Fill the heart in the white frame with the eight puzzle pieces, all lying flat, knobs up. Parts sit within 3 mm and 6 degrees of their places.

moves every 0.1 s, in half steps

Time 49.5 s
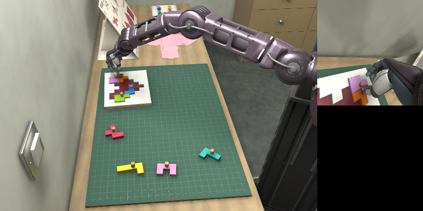C542 R454678502500600500432500573022t513522604i520557605m505557605r491534555l482533549e528606462

R508498481500502500500
R511498460500504500500e493472474
R515496435500508500500
R521498415500512500500
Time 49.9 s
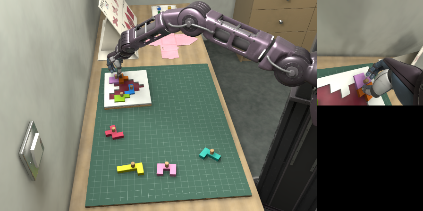C542 R456677496500600500434500575022t513522604i520557605m505557605r491534555l482533549e527600457

R525498393500514500500
R528498380500514500500
R530500374500516500500
R530500374500516500500e490468393
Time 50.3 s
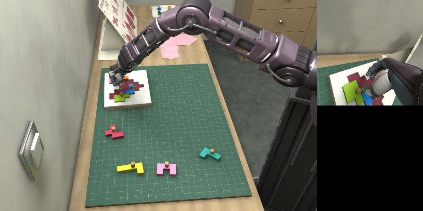C542 R461677473500600500441499581022t513522604i520557605m505557605r491534555l482533549e524589439

R530500374498516499500e496476398
R529498375498516499500
R530498377498518499500
R529496378499518502500
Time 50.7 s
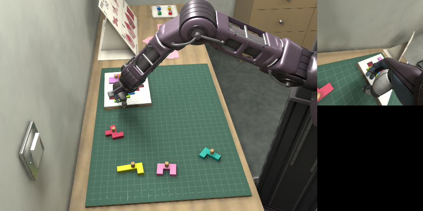C542 R466678448500600500451500587022t513522604i520557605m505557605r491534555l482533549e524585418

R530498377500516500500e512492439
R529498378498516499500e507494468
R528498377498516499500e502498491
R526498378498516499500e496508502
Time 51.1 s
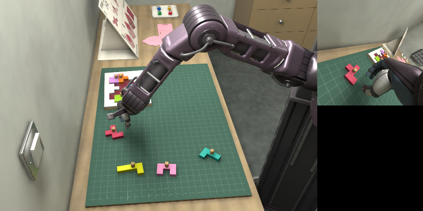C542 R472678424500600500461500592022t513522604i520557605m505557605r491534555l482533549e526583409

R528498377500516500500e490520503
R528498380500516500500e487530495
R525502393499514502500e491530475
R522506410497512500500
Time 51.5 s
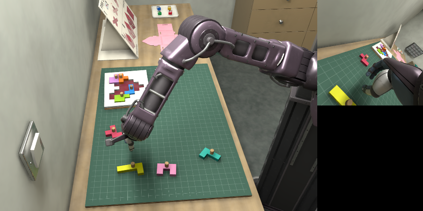C542 R477678400500600501472499596022t513522604i520557605m505557605r491534555l482533549e525588406

R518514435498508499500
R512518461498504499500
R507516485
hold
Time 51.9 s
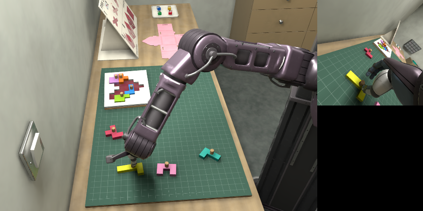C542 R479681390500600500475500597022t513522604i520557605m505557605r491534555l482533549e525592400

hold
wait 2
R502498501
R500498503
hold
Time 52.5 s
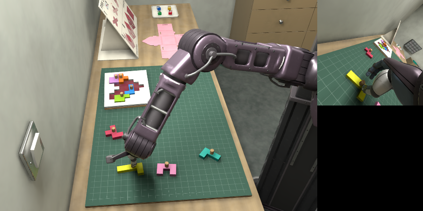C542 R479681391500600500475500597022t513522604i520557605m505557605r491534555l482533549e525592400

R500498503
hold
hold
hold
R503506500
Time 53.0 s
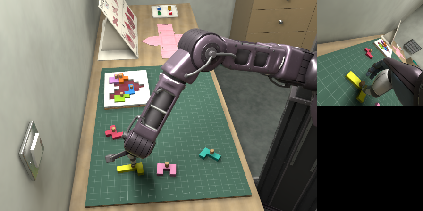C542 R479681391500600500475500597022t513522604i520557605m505557605r491534555l482533549e525592400

R502514501
R502522501
R502526501t500504500i500495500m500496500
R503522500
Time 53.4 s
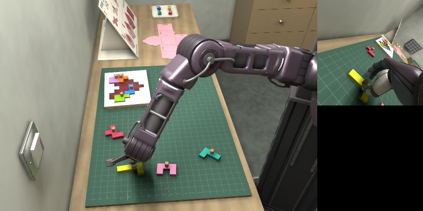C542 R479686391500600500475500597019t513524604i520555606m505555605r491534555l482533549e524595399

R503514500i500495500m500496500
R503506500t500503500i500494500m500496500
Rt500503500i500495500m500496500
Ri500494499m500496500
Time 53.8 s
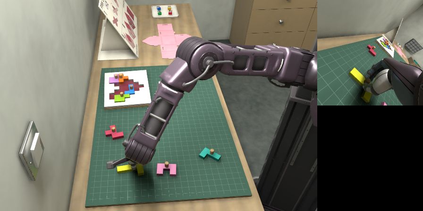C542 R479687391500600500475500597009t513527604i520548606m505551605r491534555l482533549e524596398

Rt500503500i500494499m500495500
Rt500499500i500499500m500495500
Rm500495500
Rt500503499i499498499m500500499
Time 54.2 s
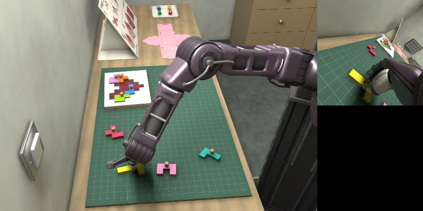C542 R479687391500600500475500597008t513526604i520547606m505546606r491534555l482533549e524596398

R502490501t500506499m500500499r500500498l501500499
R502472501
R501452511500498500500r500500497l500500498
R501438528500490500500t501504499
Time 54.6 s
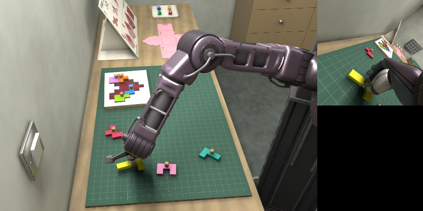C542 R479681392500600500474500597006t512528604i520546605m505548605r491534553l482533548e524593400

R494442559500478500500m500498499
R490462591502464501500
R487484614502456501500
R485494623500452500500
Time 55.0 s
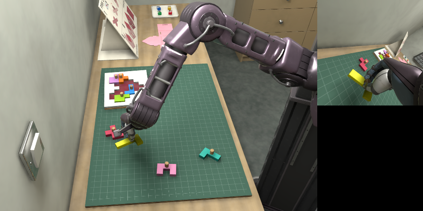C542 R476674411500600500450500587006t513528604i520546605m505548605r491534552l482533547e526582416

R486498626500450500500
R487500624502450501500e518476578
R486498626502450501500e520480566
R486498626502450501500e519488563
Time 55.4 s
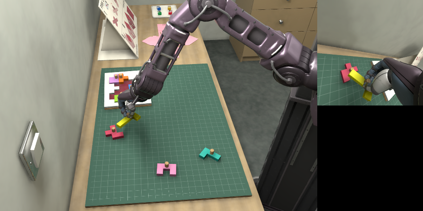C542 R473674436500600499423500564006t513528604i520546605m505548605r491534552l482533547e529577433

R486498629502450501500
R486498629502450501500
R486498629502450501500
R486498626503450500500
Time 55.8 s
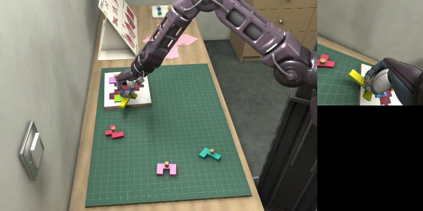C542 R469674462500600499406500534006t513528604i520546605m505548605r491534552l482533547e534578449

R486500626503450500500
R485500623502452501500
R489502611500456500500
R490504594500464500500
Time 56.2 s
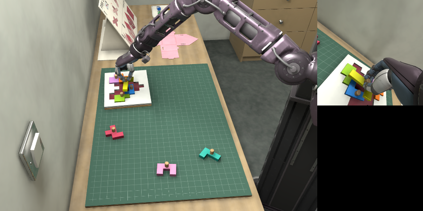C542 R466675486500600499400500502006t513528604i520546605m505548605r491534552l482533547e538588466

R493508568502472501500
R495514539502482501500
R498514519503490500500
R501508506
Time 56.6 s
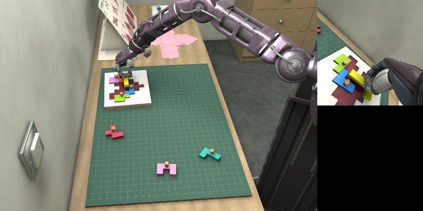C542 R465678494500600500401500490006t513528604i520546605m505548605r491534552l482533547e537597470

hold
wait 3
R501498496
hold
R501500496
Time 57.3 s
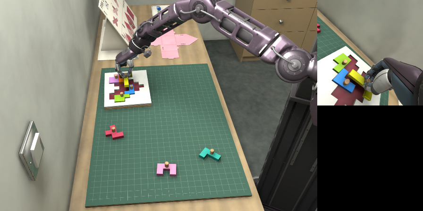C542 R465678494500600500400500490006t513528604i520546605m505548605r491534552l482533547e537597470

hold
hold
hold
R501500496500502500500
R501504496498506499500
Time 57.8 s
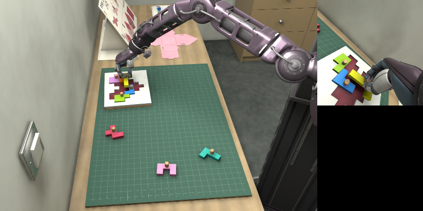C542 R465678494500600500400500491006t513528604i520546605m505548605r491534552l482533547e537597470

R500510497498510499500
R501512498500510497500
R501510498500508497500
R500508497
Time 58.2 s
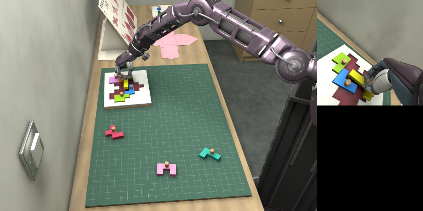C542 R465680494502600499400502497006t513528604i520546605m505548605r491534552l482533547e535598469

R500508497
R501510496
R502508497
R502508497500498500500
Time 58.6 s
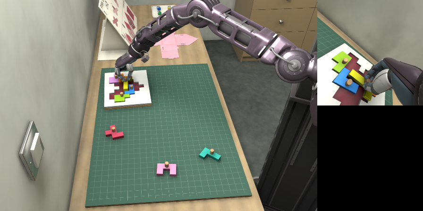C542 R465682494502600499400502497006t513528604i520546605m505548605r491534552l482533547e535600469

R502506497500496500500
R502508497500494500500
R503510500
R503512500
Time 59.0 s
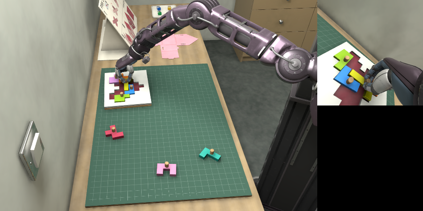C542 R465685494502600499400502495006t513528604i520546605m505548605r491534552l482533547e535602470

R502510497500498500500
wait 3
Rt500502500m500499500
R501498496t500501500i500499500m500499500
Rt500498500i500502500m500502500
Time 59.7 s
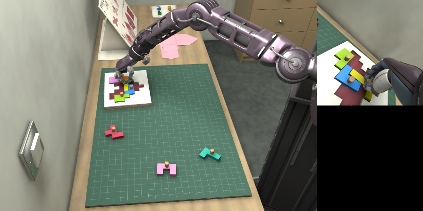C542 R465685494502600499400502494006t513528604i520546605m505547605r491534552l482533547e534603470

R502498497t500496500i500504500m500504500
R501494498t500493500i501510500m500509500r500500501
R501488498t500495500i500509500r500500502l500500501
R502476497502500501500t500498500
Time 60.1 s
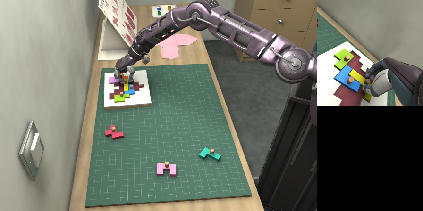C542 R465685494502600499400502494019t512522605i520554605m505555605r491534553l482533547e534602470

R502464497503500502500r500500502l500500501
R502462497502500504500l501500501
R502468497
R502482497l501500501
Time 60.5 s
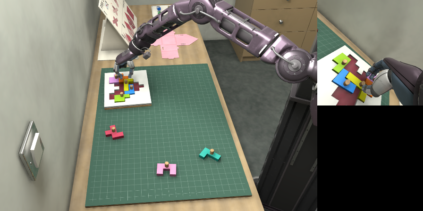C542 R465678494500600500400500494021t513522604i520556605m505556605r491534555l482533549e536597470

hold
Rl500500501
hold
hold
R509500479
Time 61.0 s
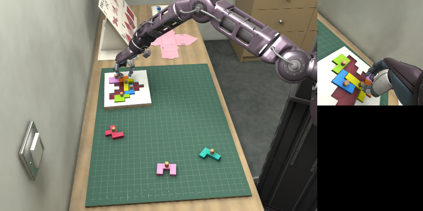C542 R465677493500600500400500494021t513522604i520556605m505556605r491534555l482533550e536596470

R516500460500498500500
R527498430502494501500
R537498407500492500500
R545498388500492500500
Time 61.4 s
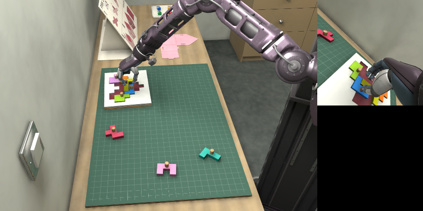C542 R471678479500600500400500490021t512522604i520557605m505556605r491534555l482533550e540589470

R546498379500490500500
R548498373500490500500
R551500373498490499500
R551500373498490499500
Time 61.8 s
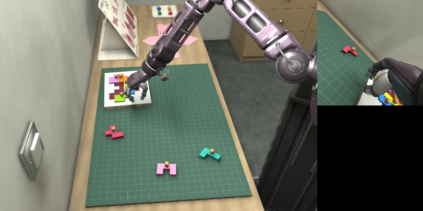C542 R481677454500600500401500484021t512522604i520557605m505556605r491534555l482533550e545583471

R550500371498490499500
R550500371500490500500
R550500374500490500500e477510484
R551500373498490499500e469516478
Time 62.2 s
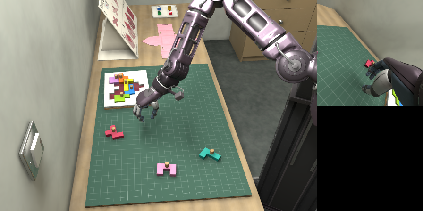C542 R490677429500600501403500477021t512522604i520557605m505556605r491534555l482533550e544584470

R548500373498490499500e461524472
R547502374500490500500
R549502376500490500500
R547504384500492500500
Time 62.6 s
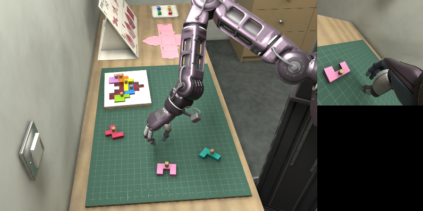C542 R500678404500600501404500470021t512522604i520557605m505556605r491534555l482533550e535591464

R540506400498494499500
R528514428498494499500
R516520457
R508516481499498502500
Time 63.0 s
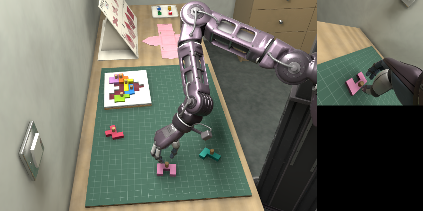C542 R505681391501600500405501468021t512522604i520557605m505556605r491534555l482533550e527602458

hold
hold
hold
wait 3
R502500501
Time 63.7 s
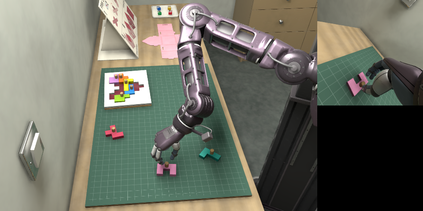C542 R505681391500600500405500467021t512522604i520557605m505556605r491534555l482533550e526603458

hold
hold
hold
R501506498
R502514497
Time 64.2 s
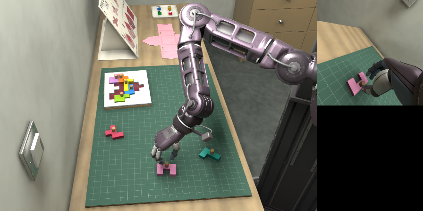C542 R505682391500600500405500467021t512522604i520557605m505556605r491534555l482533550e526603458

R502524497
R501528498t500505500i500496500m500496500
R503524500
R503516500t500505500i500495500m500496500
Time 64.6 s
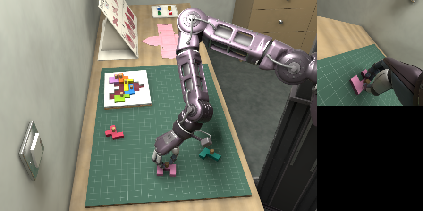C542 R505687391500600500405500467014t513526605i520553605m505553605r491534555l482533550e525607457

Rt500505500i500495500m500495500
Rt500504500i500495500
Rt500504500i500495500m500495500
Rt500499500i500495500m499500500
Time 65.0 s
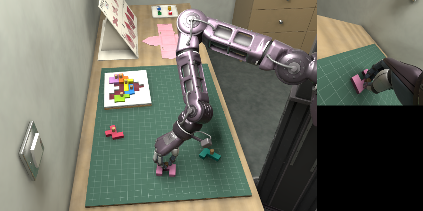C542 R505687391500600500405500467007t513529605i520548606m505550606r491534555l482533550e525607456

Ri500495500m500501500
Rt500506498i499499499m500498499
Rr500500498l500500498
R501490498t501507498m500497499
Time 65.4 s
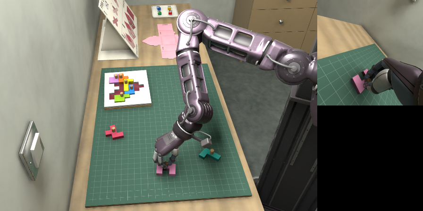C542 R505687391500600500405500467006t512530604i520547605m505550605r491534554l482533549e525607456

R501472498t501505499i500499500r500500497
R498452509500504500500l501500498
R489438527500512500500t500504499
R477444556500522500500
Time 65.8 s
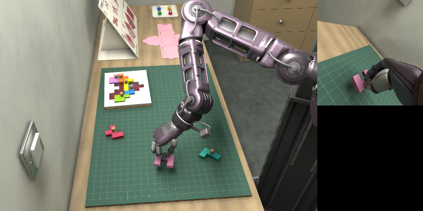C542 R503678395500600500404500472006t513530604i520548606m505550605r491534552l482533547e528601459

R462464584500534500500
R453484606500544500500
R447494616500548500500
R447498616502548501500
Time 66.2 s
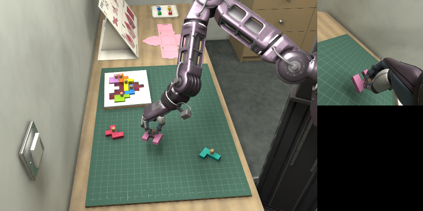C542 R494675416500600499400500502005t513530604i520547606m505550605r492534552l482533547e536589465

R447500616503548500500
R447500616503548500500
R447498616502548501500
R449498617502548501500
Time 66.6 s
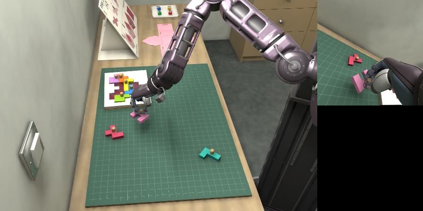C542 R483675440500600500406500535005t513530604i520547606m505550605r492534552l482533547e541585468

R449498615500548500500
R447500616500548500500
R447500616502548501500
R449498615503548500500
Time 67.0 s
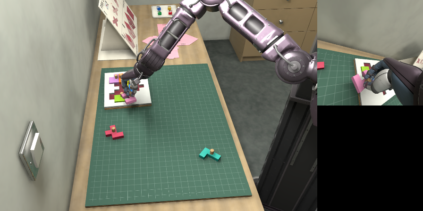C542 R472675464500600499423500564005t513530604i520547606m505550605r492534552l482533547e540586468

R450498613503546500500
R453502603502542501500
R460504588502536501500
R470510565502528501500
